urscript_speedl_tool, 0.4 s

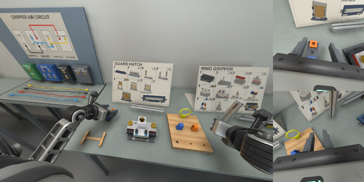R 362 349 220, 41 58 70, 86 0 -50, 24. L -152 421 369, 44 60 67, 84 -1 -55, 65. Base. Head 22 38. Camera 495, 0 61 79, 100 0 0

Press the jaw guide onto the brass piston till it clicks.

speedl(in_tool([0.000, 0.000, 0.000, 0.00, 0.00, 0.00]), a=5) # right
rq_move(198) # right
speedl(in_tool([-0.027, -0.025, -0.010, 0.07, -0.07, -0.04]), a=5) # left
rq_move(104) # left
set_base([0.000, 0.000, 0.000])
set_head([0.00, 0.00])
